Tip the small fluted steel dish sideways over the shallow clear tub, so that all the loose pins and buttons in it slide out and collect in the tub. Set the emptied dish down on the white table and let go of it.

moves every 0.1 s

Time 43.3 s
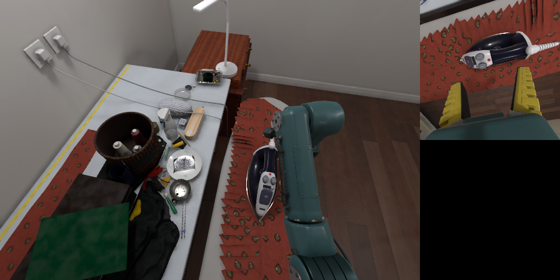C557 R551636310500600500522500597092e538601240

R500500500500500500497
R497501500500499500500
R491502500500497500492
R481503499501494500500
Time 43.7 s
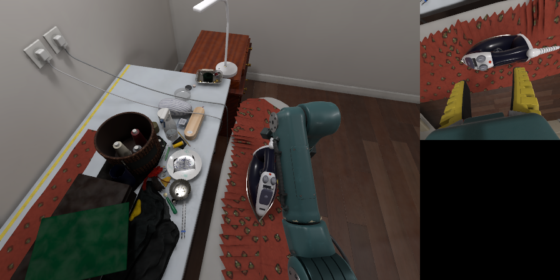C557 R548636311500600500519500598082e538601240

R470505499501491501489
R460507499502487501500
R452508499502485501486
R449510498502484501500
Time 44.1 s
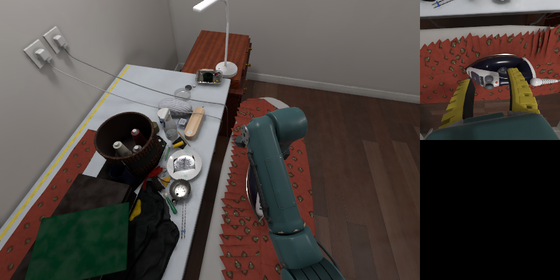C557 R530639310499600503500497600063e535602237

R449509499502484501487
R449510499502484502500
R449511499502484502489
R452516499502484501500
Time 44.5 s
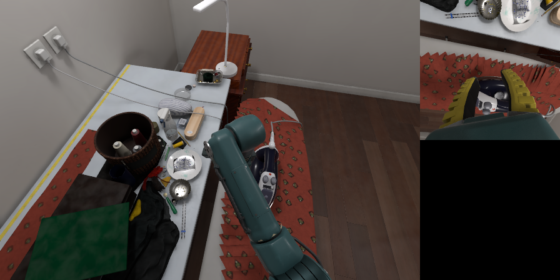C557 R508644310497600505476494597046e530604237

R455521500503484501491
R458528499503485502500
R460532499502485502493
R462535500502485502500
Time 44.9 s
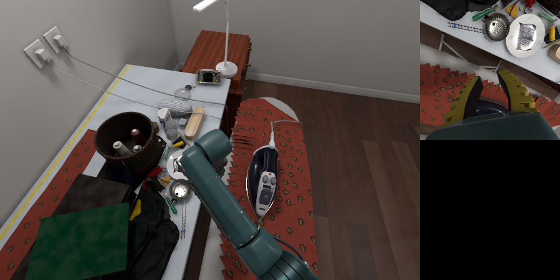C557 R490657311495600507455491589034e525607239

R462536500502485502492
R462537499503485501500
R462536500503485501494
R465533500502487502500
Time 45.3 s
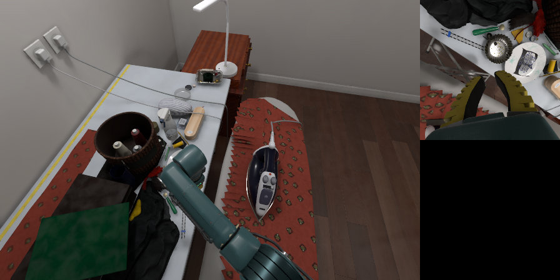C557 R474672311493599508436489576023e519610242

R469529500502488502497
R476523500502491501500
R484515500502494501500
R492508501501497501500
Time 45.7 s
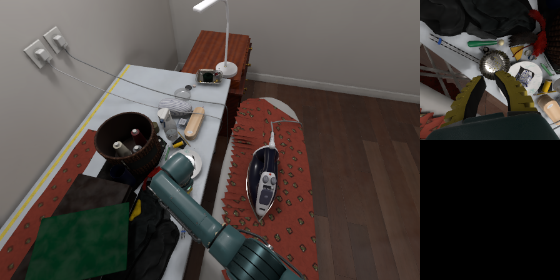C557 R465681311491599509428487568021e513611245

Re501506499
hold
hold
R500501500
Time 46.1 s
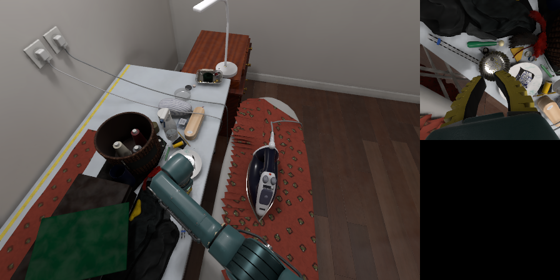C557 R464681311490599509428486568021e513612245

R501504499501500501500
R503509498502500503500
R506518495503500504500
R508525495505500505500
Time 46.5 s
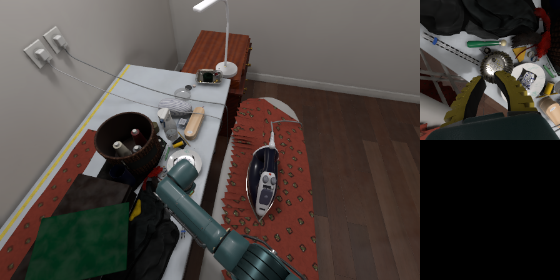C557 R466687309486598513428481567021e515614242

R507529495505499506500
R505530496505499506500
R501525499
R499520500502500502500
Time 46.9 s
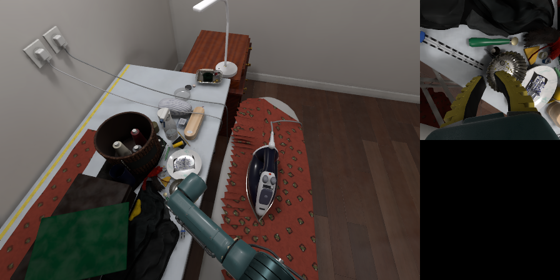C557 R472697310480596518427473563021e526618242

R497512503
R499508501
hold
hold
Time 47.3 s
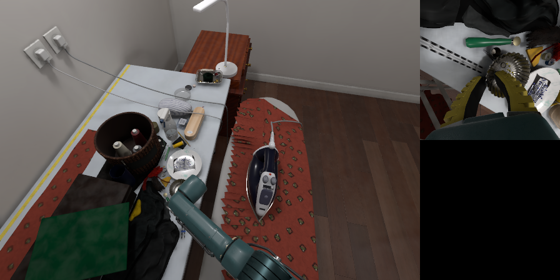C557 R467701309479596519429472565021e518620240

hold
R500500500
R500500500500500500478
hold
hold
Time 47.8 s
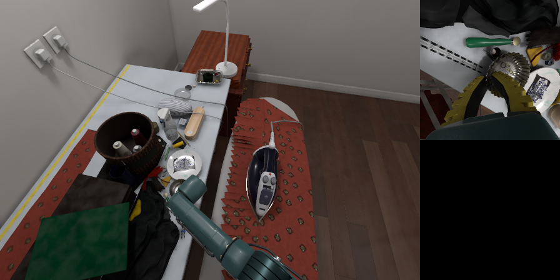C557 R467701309479596519429472565004e518620239

hold
hold
hold
hold
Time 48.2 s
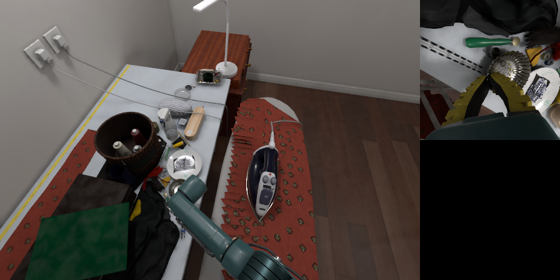C557 R467701309479596519430472565001e518620239

hold
R500499500500501501500
R500497500502501502500
R500492500505501505500
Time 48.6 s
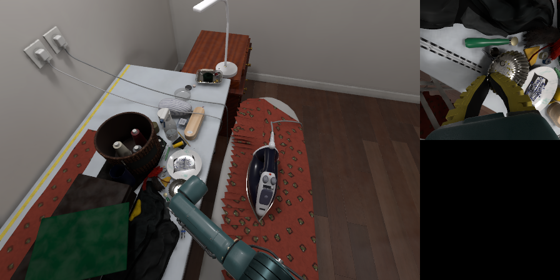C557 R467700309477595522431469565001e519620239

R500488500507501508500
R499484500509502509500
R498481500509505509500
R497479499508509507500
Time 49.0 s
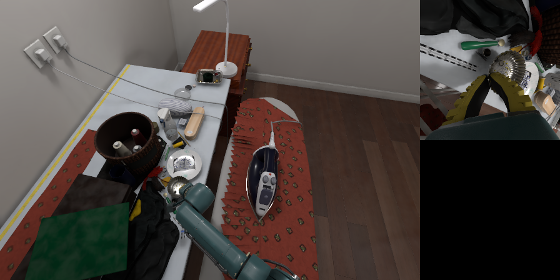C557 R467693309468588535439453564001e527621231

R496479499506512505500
R495480498505515504500
R495480497505516503500
R496479497505516503500
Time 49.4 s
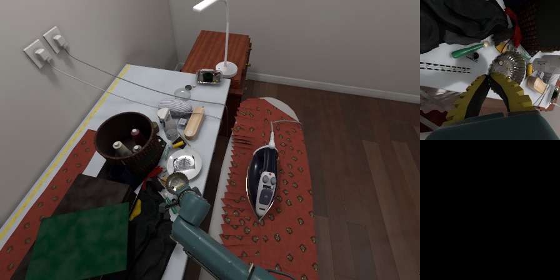C557 R465684308473583548457445571001e530622226

R496479498505516503500
R496482498504515503500
R496485498503513502500
R498489499503509501500
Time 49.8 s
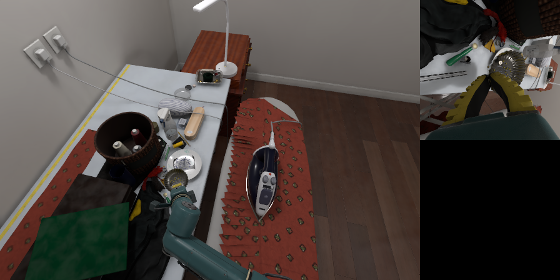C557 R463676307481579558474439575001e530622225

R498493499502505501500
hold
R500499500
hold
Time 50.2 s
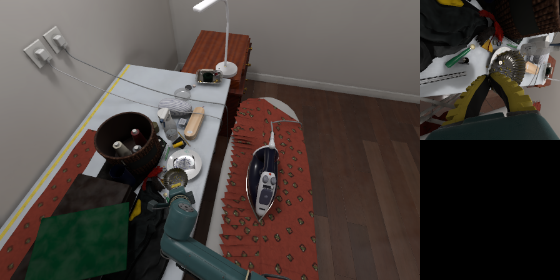C557 R463675307482578559477438575001e530622225

hold
hold
B500497500
B500492500
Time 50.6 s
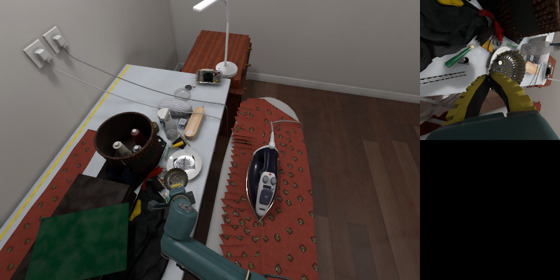C557 R463675307482578559477438575001e530622225

B500486500
B499480500
B499474500
B500468501
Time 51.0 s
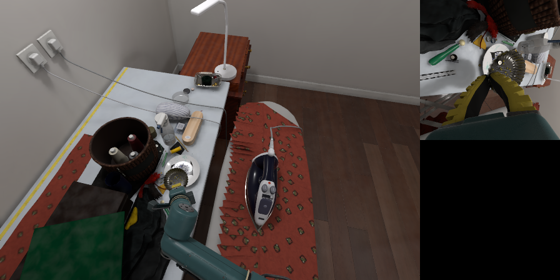C557 R472673311480578559475438574001e541620230

B500463501
B499458501
B498453500
B499449500
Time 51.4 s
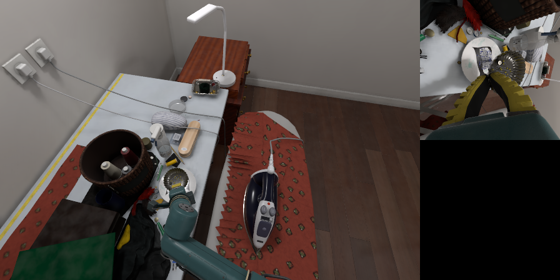C556 R470671309480578559474438574001e539618227

B499445501
B498441501
B499437501
B499434501
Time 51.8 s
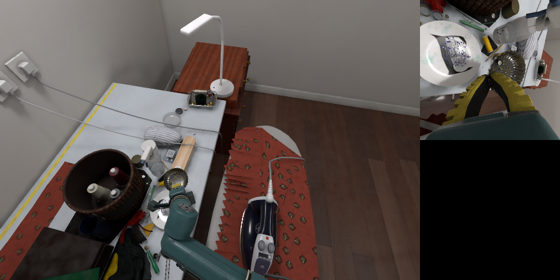C558 R467674309481578559475438574001e535621226

B498432501
B498430501
B498428501
B498427501
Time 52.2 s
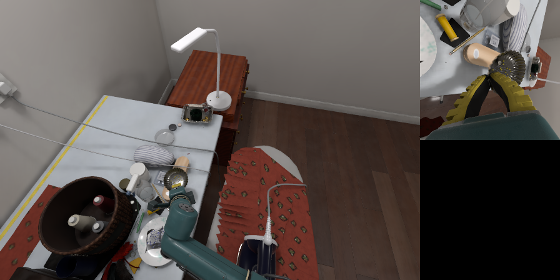C557 R469677309480578559475438574001e538624225

B498426500
B498426501
B498426501
B498427501
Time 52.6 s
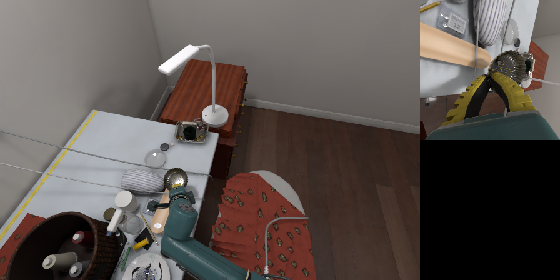C557 R470675311481578559475438574001e538622227

B498428501
B497430501
B497432501
B498434501
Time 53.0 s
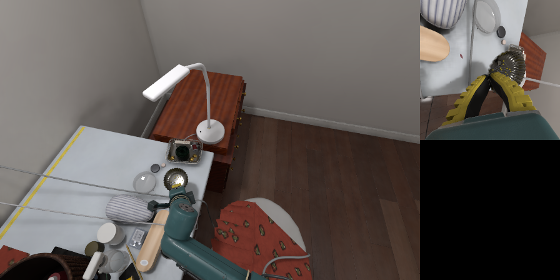C556 R471673310480578559475438574001e539620227

B498437501
B498441500
B498445500
B498448501
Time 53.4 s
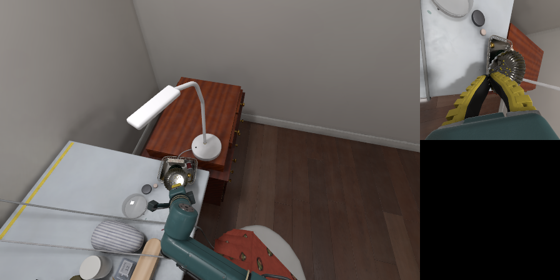C556 R471673310481578559475438574001e539620228

B499453501
B499458500
B498463500
B499468501
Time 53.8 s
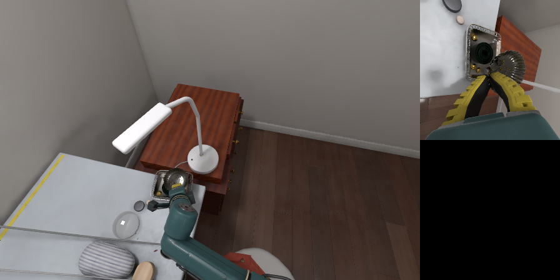C557 R473673309480578559474438574001e542619228

B499474501
B499479500
B500485500
B500491500
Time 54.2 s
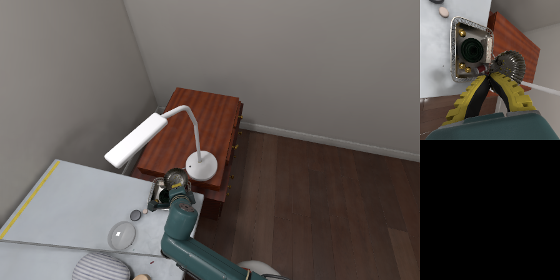C557 R467676307481578559476438575001e535623225

R500500499500501500500
hold
hold
hold
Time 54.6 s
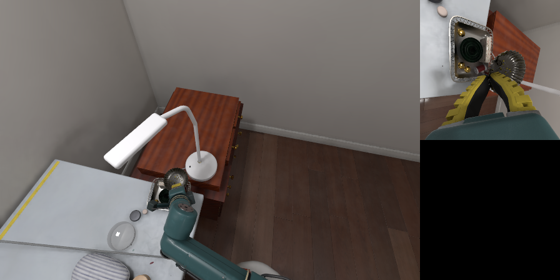C557 R467676306481578559476438575001e535623226

R499500499
R496500496499501500500
R490500492497502501500
R480501485494503502500
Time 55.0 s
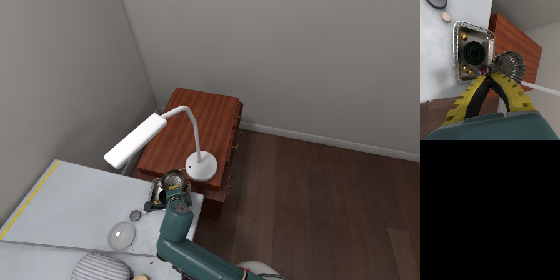C557 R464676304482580557478440577001e534623226

R471502478492504502500
R463503471489506502500
R459503467488507503500
R457502466487507503500
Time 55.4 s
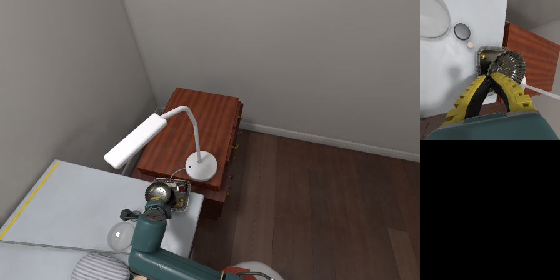C557 R448678291484587546488452587001e523621228

R458503466487507503500
R457502466487507504500
R457503466487506503500
R457503466487506503500
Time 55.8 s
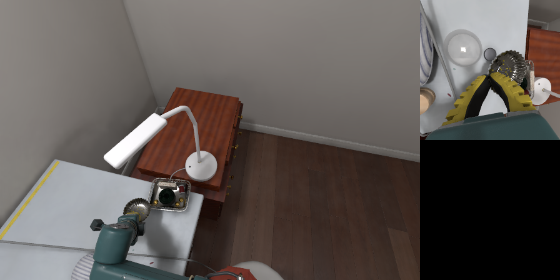C557 R429679277484594531499469595001e508616229

R457502466487507504500
R459502467487507504500
R460502470488507504500
R467501475488508505500
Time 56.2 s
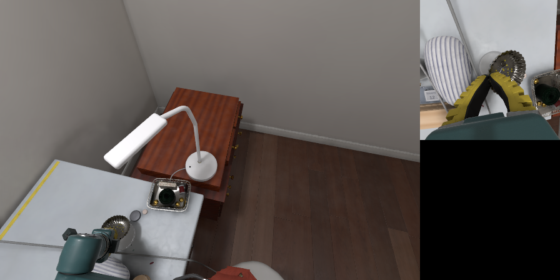C557 R411680263481597515511487598001e492608229

R475500482488509507500
R485500491488510508500
R491499498488511509500
R495499501489512510500
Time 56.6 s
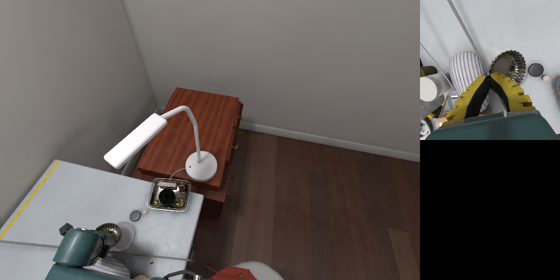C557 R405680259471596502527507596001e488605230

R497499503490513510500
R497499503490512511500
R497498503491512511500
R498499503491512512500
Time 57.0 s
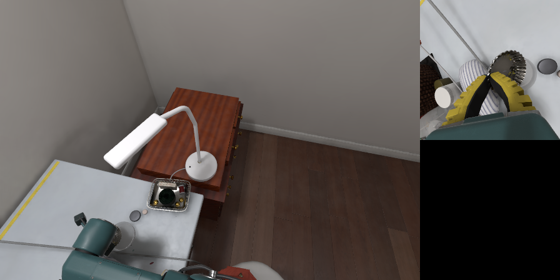C557 R404679260456589496542525587001e495609232

R498499503492512512500
R499500503492512512500
R498499502493512513500
R499500503494512513500
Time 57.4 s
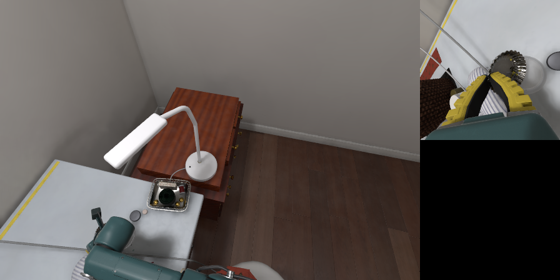C557 R403679261439579496551543575001e503615231

R499500503494511514500
R500500503494510514500
R501501503494508514500
R501500502495506514500
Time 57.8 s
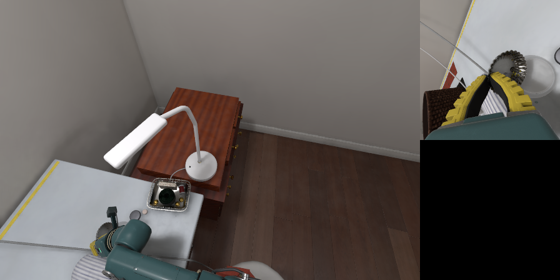C557 R403679263424565499550560563001e511620230

R502500501495503514500
R504501501495501514500
R504500502496500514500
R505500501496500513500
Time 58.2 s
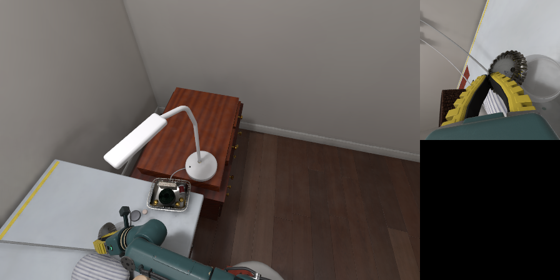C557 R404680263412548497537572558001e517624230

R505499501496500513500
R505499502496500513500
R505498502496500514500
R506498502496499514500
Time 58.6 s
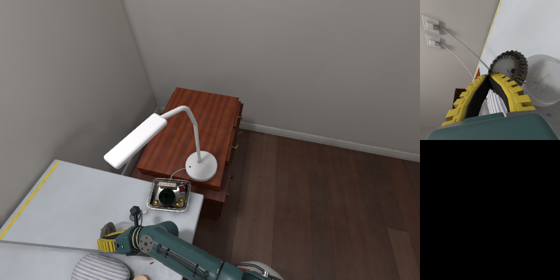C557 R407679264405529495522582553001e521629231

R508498502496499513500
R508497502496499512500
R507497502496500511500
R505498502497500508500
